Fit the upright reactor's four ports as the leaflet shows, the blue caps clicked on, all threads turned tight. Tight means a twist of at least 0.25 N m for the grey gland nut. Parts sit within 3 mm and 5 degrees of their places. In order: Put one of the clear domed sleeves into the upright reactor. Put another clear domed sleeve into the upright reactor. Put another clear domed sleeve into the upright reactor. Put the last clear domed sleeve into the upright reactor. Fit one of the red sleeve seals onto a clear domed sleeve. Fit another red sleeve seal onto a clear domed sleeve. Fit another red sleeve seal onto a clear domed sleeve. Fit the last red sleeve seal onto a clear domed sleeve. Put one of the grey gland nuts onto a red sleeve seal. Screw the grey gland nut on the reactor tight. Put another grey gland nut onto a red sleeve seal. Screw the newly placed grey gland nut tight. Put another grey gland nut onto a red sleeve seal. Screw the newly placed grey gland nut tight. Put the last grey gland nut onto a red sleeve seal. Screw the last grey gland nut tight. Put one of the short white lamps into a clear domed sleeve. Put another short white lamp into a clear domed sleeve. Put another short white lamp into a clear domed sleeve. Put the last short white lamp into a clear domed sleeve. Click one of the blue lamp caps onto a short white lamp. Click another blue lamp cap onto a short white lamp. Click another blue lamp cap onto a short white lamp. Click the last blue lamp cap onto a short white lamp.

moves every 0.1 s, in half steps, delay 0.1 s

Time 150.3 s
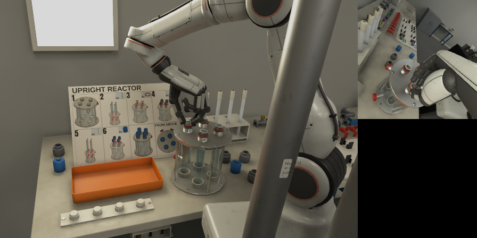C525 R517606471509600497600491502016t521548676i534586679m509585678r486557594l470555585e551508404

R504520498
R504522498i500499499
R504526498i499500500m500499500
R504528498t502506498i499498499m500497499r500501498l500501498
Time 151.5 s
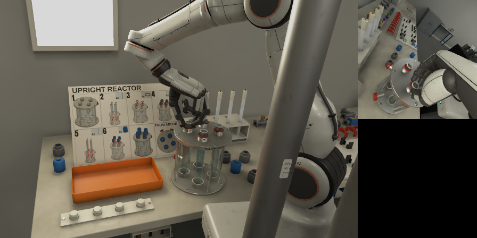C525 R517608471510599497600491502017t520547676i534587678m509585677r486557588l470557580e550508404

R503500496500498500500t500498500i500502500m500503500r500500501
R504498498500498500500t500497500i500503500m500504501
R504496498501498502500t500493500i500506500m500508501r500500501l500500501
R504484498501498506500t501489501i499508500m500508501r500500502l500500502
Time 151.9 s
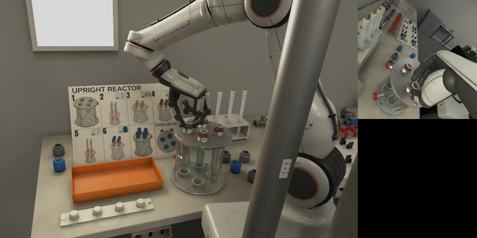C525 R518608471510599497599490504023t520545676i534590678m509588677r486557590l469556581e551508404

R505472497504500512500t501492501m500507501r500500503
R505468497504500513500l501500502
R505472497504500512500i500501500r500500502
R504484498m500501500l501500501
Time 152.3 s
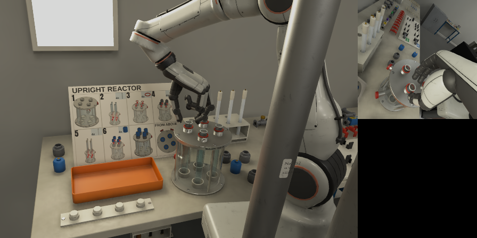C525 R518602471501600499600499504040t521536677i533597678m509596678r486557593l469556583e556505400

R502494499501500502500
hold
hold
R511486504500496500500t500498500i500503500m500503500
R523474511500492500500t500494500i500507500m500507500
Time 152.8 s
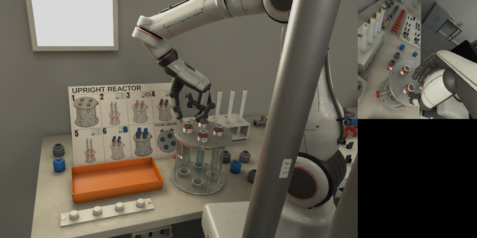C525 R518601471500600500600500505041t521535677i533597678m509597678r486557594l470556584e558504398

R547478523500490500500
R571492534500488500500
R584500543500486500500
R589500545502486499500
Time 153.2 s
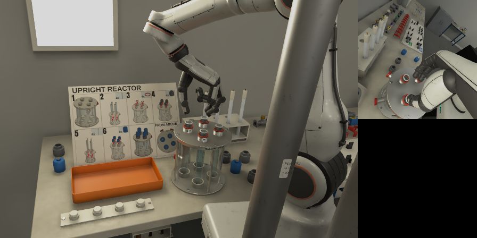C525 R529598477499600499599501513053t521529677i533604678m509604678r486557594l470556584e565502395

R592500546502486499500
R592500546502486499500
R592502546501486497500
R592508546503484496500
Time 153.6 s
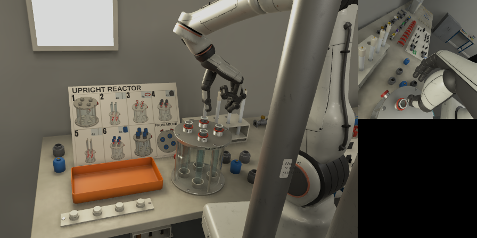C525 R549598487499600499597501524053t521529677i533604678m509604678r486557594l470556584e571501392

R588518546504484498500
R586530542502482499500
R578546540504480498500
R568560533504480498500
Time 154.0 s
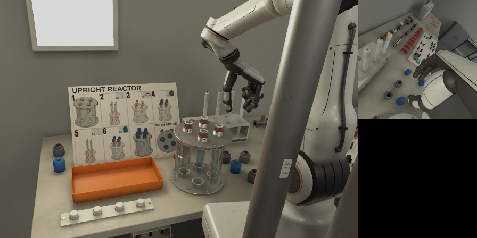C525 R568603498499600498593502538053t521529677i533604678m509604678r486557594l470556584e574501392

R555574526504482498500
R543586519504482498500
R529596513504482498500
R517598507504482498500
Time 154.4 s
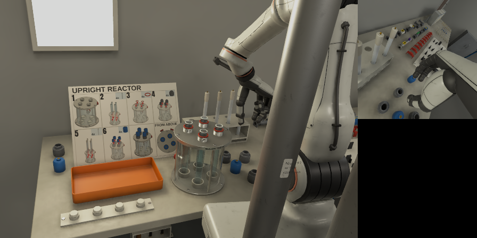C525 R579621503499600499586501551053t521529677i533604678m509604678r486557594l470556584e574502399

R507596501504484498500
R502592499502488499500
R499572498503490501500
R498548496503492501500
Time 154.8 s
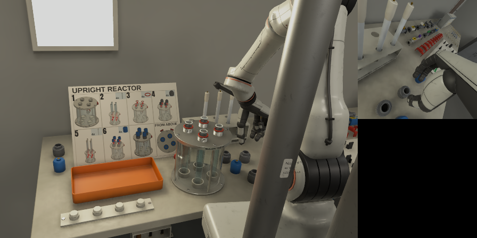C525 R580639504500600499581501559053t521529677i533604678m509604678r486557594l470556584e572505407

R498524496
hold
hold
hold
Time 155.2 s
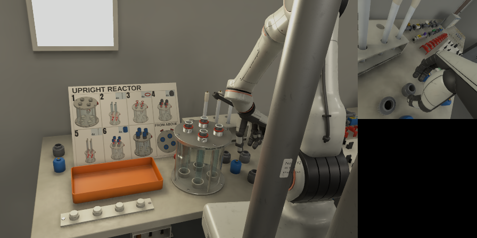C525 R580646504500600500578500562053t521529677i533604678m509604678r486557594l470556584e572506411

hold
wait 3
R501512497
R501524497
R501532497
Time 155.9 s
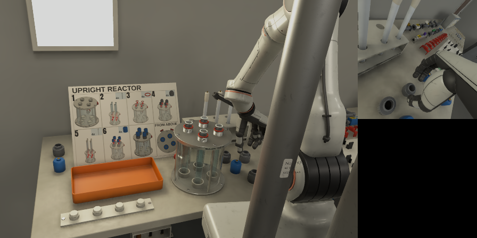C525 R580648504500600500578500562053t521529677i533604678m509604678r486557594l470556584e571507413

R501534497
R501530497
R501522497
R501512497
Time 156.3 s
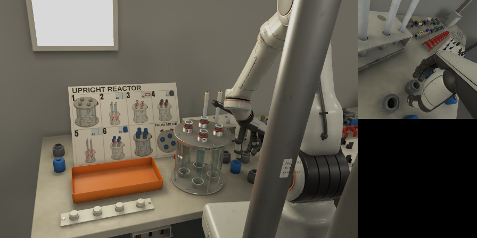C525 R580654504500600500578500562053t521529677i533604678m509604678r486557594l470556584e571509417

hold
R500498500
Rt501505500i500498500m500497500
Rt501507500i500496500m500495500
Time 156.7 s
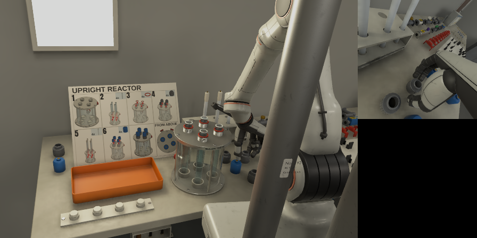C525 R580656504500600500578500562053t521529677i533604678m509604678r486557594l470556584e570509418

Rt500507500i500496500m500495500
Rt500505500i500496500m500495500
Rt500504500i500496500m500495500
Rt500504500i500496500m500495500
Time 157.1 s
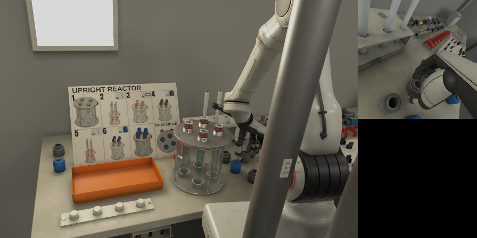C525 R580656504500600500578500562038t521538677i533598678m509597678r486557594l470556584e570509418

Rt500504500i500496500m500495500
Rt500501500i501500500m500499500
Rt501511497i500496499m500496498r500500498l500500499
Rt502521494i499492498m499491496r500500496l500500496
Rt502528491i498487497m499487495r500500496l501501496
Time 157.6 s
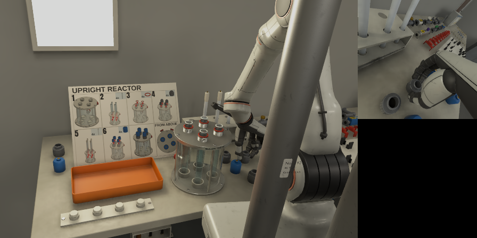C525 R580656504500600500578500562036t522539677i534596678m509595678r486557593l470556584e570509418

Rt502525492r500500496l501501496
Rt501525492i498486496m500486495r500500496l501501497
Rr500501496l501501497
Rr500501496l500501497
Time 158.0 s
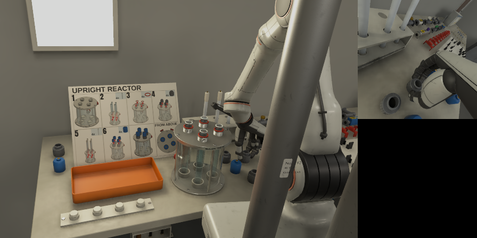C525 R580656504500600500578500562032t522542676i534596678m508595678r486557588l470557579e570509418

R502496499r500501496l500501497
R502478499500498500500
R502456499500496500500i498487497r499501496l500501497
R501430497500490500500
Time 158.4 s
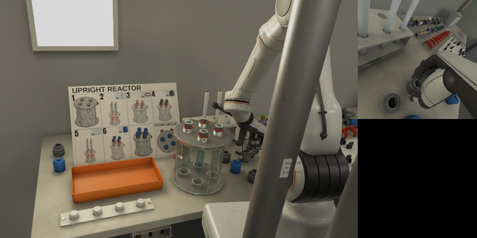C525 R580654504500600500578500562032t522542676i534595678m509595678r486558583l470558575e571509417

R501410497500484500500
R502398499500480500500r500502499l500500499
R502394499500478500500
R496396497498478501500
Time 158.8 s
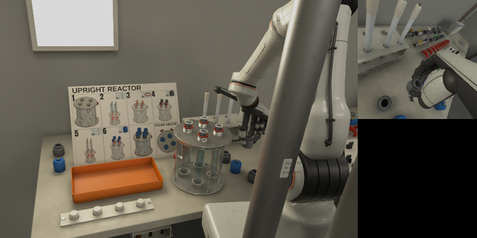C525 R580636504500600501571500571032t522542676i534596678m509595678r486559580l469559573e574503401

R489394492498478501500r499502499
R477400485500476500500
R461406479500474500500
R443420470498474501500
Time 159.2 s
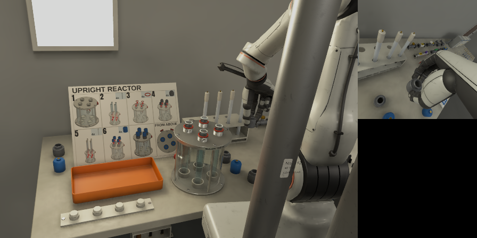C525 R577613502500600501557500582032t522542676i534596678m509595678r485561579l469559572e578500382

R429434461498474501500
R420454457498476501500
R412466454498478501500
R409472452498478501500
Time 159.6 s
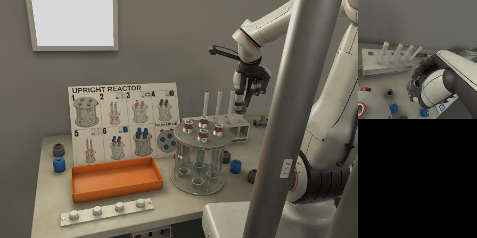C525 R560598493501600501539499592032t522542676i534596678m509595678r485561579l469559572e583501366

R408476450496478502500
R408478450497478504500
R409478452497478504500
R409478452496478502500
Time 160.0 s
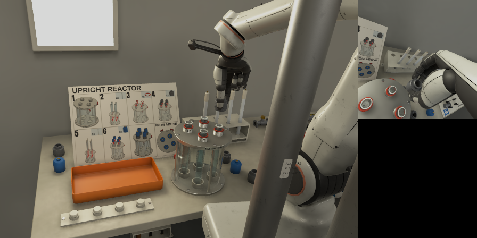C525 R540592482501600501523498597032t522542676i534596678m509595678r485561579l469559572e589503362

R410480453496478502500
R421498459497478504500
R436520465497478504500
R460536478497482504500
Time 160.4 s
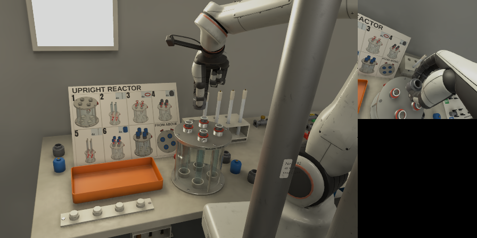C525 R524589473501600501509499600032t522542676i534596678m509595678r485561579l469559572e592503364

R482540491497488504500
R496526497499494503500
hold
R502500499
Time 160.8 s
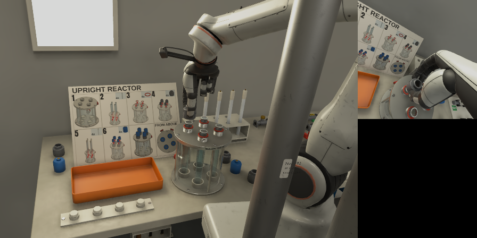C525 R518596470500600500499500600032t522542676i534596678m509595678r485561579l469559572e592502365

hold
hold
hold
R503516501t500525493i498486496
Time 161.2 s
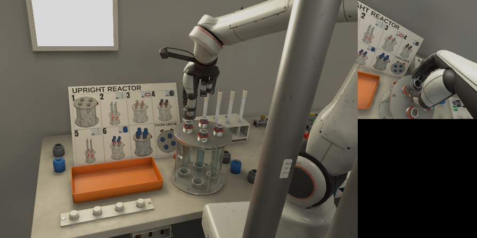C525 R518596470500600500499500600032t522542676i534596678m509595678r485561579l469559572e592502365

R503532501
R501536502
R500530500
R502528499
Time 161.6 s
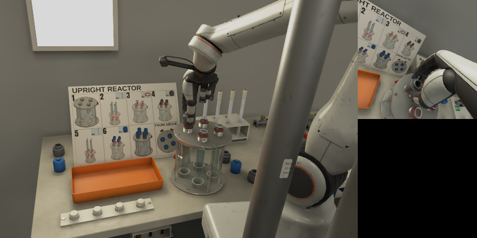C525 R518603471500600500499500600032t521541676i534595678m509594678r485561579l469559572e590502367

R502524499
R502514499
hold
hold
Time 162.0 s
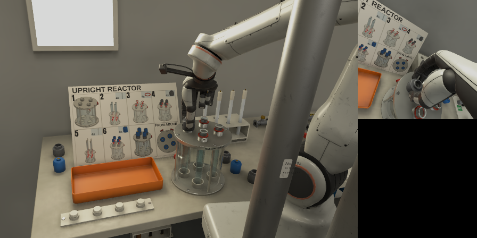C525 R518607471500600500499500600032t521541676i534595677m509594678r485561579l469559572e589502368

R502502499498536501500t502528491i497486496m500485495
R500502500498572501500t503529490
R498502501499590498500i497485496m500485494
R498500501499600498500i498485496
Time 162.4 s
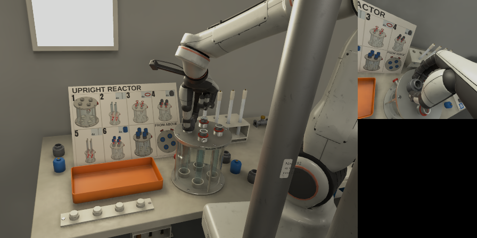C525 R518607471499600500534500594032t521541676i533595677m509594678r485561579l469559572e585501373

R498500501499604498500
R499500503497604499500
R499500503497606499500
R500500504497606499500
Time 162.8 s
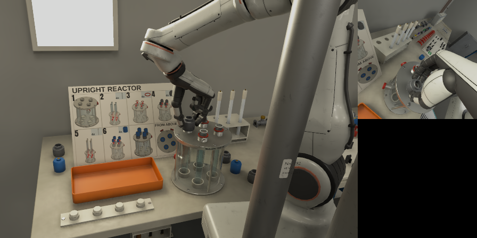C525 R518607471499600501591500542032t521541676i534595677m509594677r485561579l469559572e566501389

R500500504497606499500
R503500505498606501500
R503500505499606503500
R504500504499608503500
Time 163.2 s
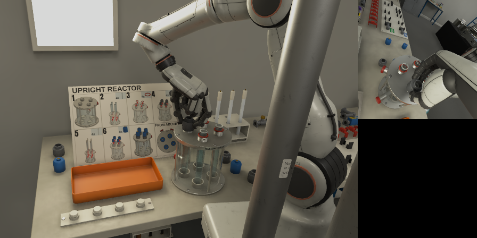C525 R517607471500600501589500454032t520541676i534595677m509595677r485561579l469559572e551510409

R504500504498606501500
R504500504499606503500
R506500504500608504500
R507500501500606504500t505529491
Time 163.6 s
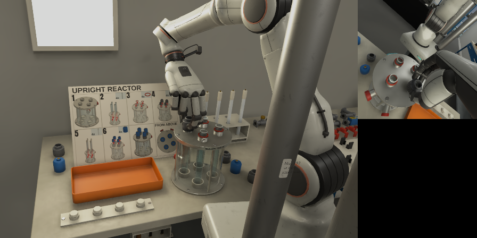C525 R518607472501600500527500404032t520541676i534595678m509595677r485561579l469559572e555512418

R505500502499582503500
R505498502500538504500
R505498502502508504500
hold
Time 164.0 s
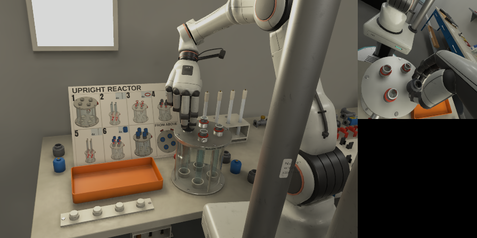C525 R518607472500600499490499401032t521541676i534595678m509595677r485561579l469559572e559511418

hold
R503500501503502501500t502515496i499492498m500492497
Rt499500500i500499500m500499500
R505500502501502502500t500499500i500501500m500501500
R505500502501504502500t500498500i500501500m500501500
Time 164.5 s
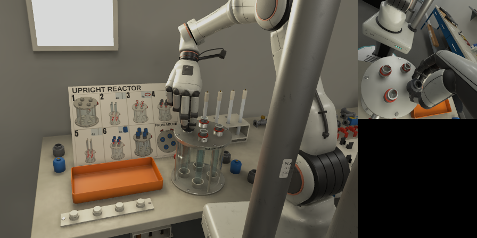C525 R518607472500600500489500401035t520540676i534596678m509596678r485561579l469559572e560511418

R503500501i500502500m500502500
R502496499t501497500i500502500m500502500
R503486496500486500500t501494500i499505500m500504500r500498505l501498504
R501476493500466500500
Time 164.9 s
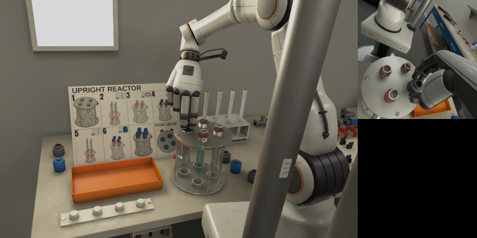C525 R518606472500600500488500401040t521538676i534599678m509599678r485561580l469559572e560511418

R498482492500436500500i499502500m500502500r500497509l501497508
R500492496500412500500i500498500m500499500r500499506
R499498498499400498500r500500505l501500504
R499498498501398497500r500500503l501500502
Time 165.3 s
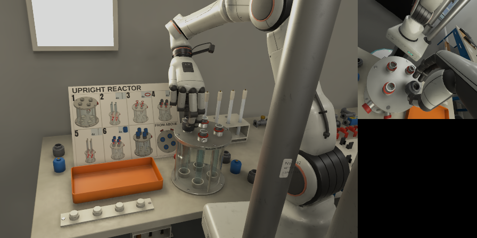C525 R518604471499600500532501405047t521533676i533602678m509602678r486558588l469556580e556511417

R498500496501396497500r500500503l501500503
R500498496501398497500
R501496497501398497500r500499502l500500502
R501496497501398497500
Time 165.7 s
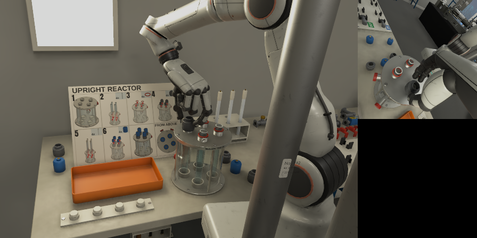C525 R518604471499600500589501455046t521533676i534600678m509600678r486558592l470556583e553509408

R501496497501398497500r500499501
R501496497502398499500
R503496496500400500500
R502498495500400500500
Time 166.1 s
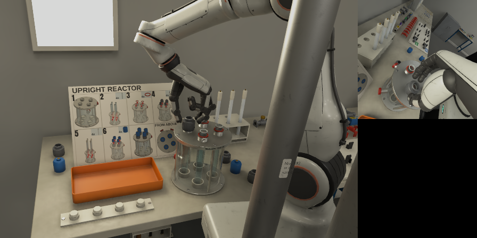C525 R518604471500600500595500531046t521533676i534600678m509600678r486557593l469556584e562503394

R501498497503400501500l501500500
R503498496503404501500
R503510496503424501500
R503520496501452502500t500502500i500498500m500497500
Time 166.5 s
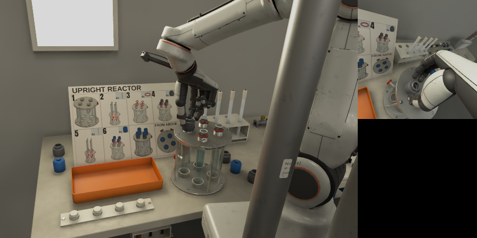C525 R518604471501600499541500591046t521533676i534600678m509600678r486557593l470556584e582500376

R501514497501478502500t500504500i500496500m500495500
R502502499i500496500m500495500
R502498499501502502500t500503500i500496500m500495500
R502500499501506502500t500503500i500501500m499500500
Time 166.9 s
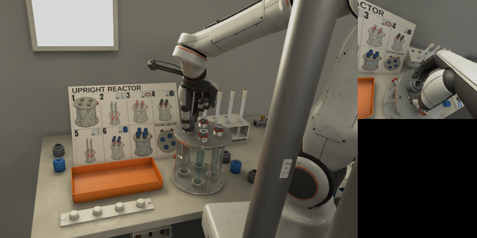C525 R518607471501600500527500596039t521536676i534597678m509597678r486557593l470556584e584501374

R502500499501510502500t500503500i500501500
R502500499500522500500t500504499i499497499m500496498
R501500502500554500500t501514497i499490498m500489497r500501497l500500497
R499500503500586500500t503525493i498485497m500484495r500500496l501500496
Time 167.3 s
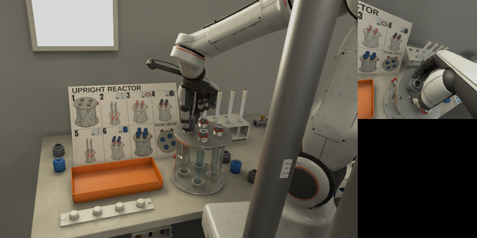C525 R518607471499600500541500591036t521539676i534596678m509595678r486557593l470556584e579500379

R498500501499602498500t504529491i498485496m499486495r500500496l501501496
R498500501497606499500t504530491i498485496m499486495r500500496l501501496
R501500502497606499500m499486495r500501496
R501500502497606499500r500501496l501501497
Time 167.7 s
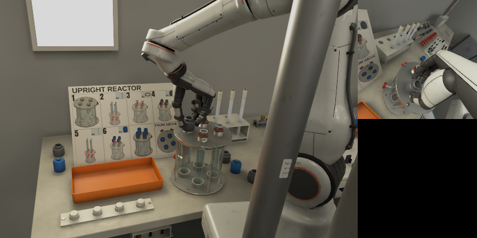C525 R518607471499600501589500546032t520540676i534594678m508593677r486557589l470556580e565502391

R501502502498608501500t505530491m500486495r500501496l500501497
R503502501498608501500
R503502501498608501500r500501496l500501497
R504502503498608501500
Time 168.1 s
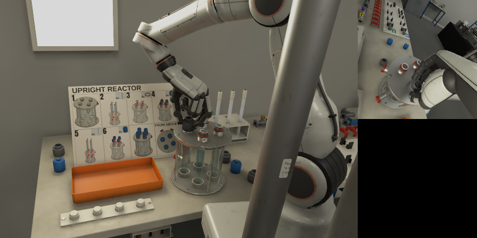C525 R518607471500600501594500466032t520540676i534593678m508593677r486558584l469558576e552508407

R505502502497606504500
R505502502499606503500r499502498l500501498
R504502500499610503500
R504502500499604503500
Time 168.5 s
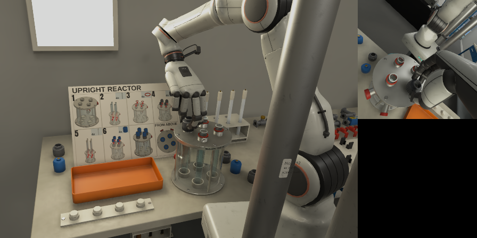C525 R518607471501600501540500408032t520540676i534593678m508593677r486559581l469559573e554512417

R504500500500566504500
R504500498500524504500
R504502498
hold
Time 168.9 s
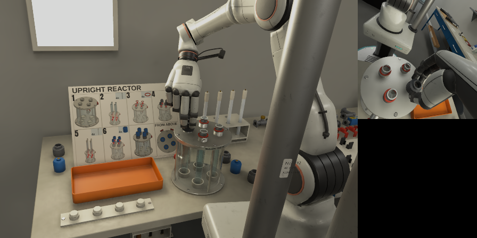C525 R518607471501600500490500401032t520540676i534593678m508593677r485560580l469559572e559511418

Rt505524493i498488497m500489496
Rt502509498i499495499m500496499
R504500498500502500500t500499500i500501500m500501500
Rt500499500i500501500m500501500
R504502498500504500500t500499500i500502500m500502500
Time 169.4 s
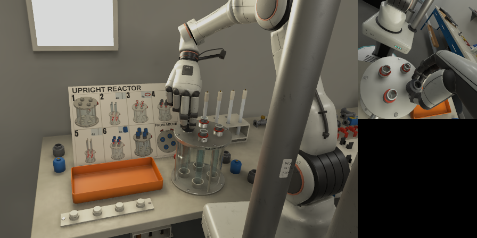C525 R518607471500600499489499401035t520538676i534595678m508594678r485560580l469559572e560511418

Rt500498500i500502500m500502500
R504498498t500496500i500505500m500505500r500499501l500499501
R504486498501488502500t501495500i500504500m500505500r500499502l501498505
R503476496501470502500t501497500r500498509l500498504
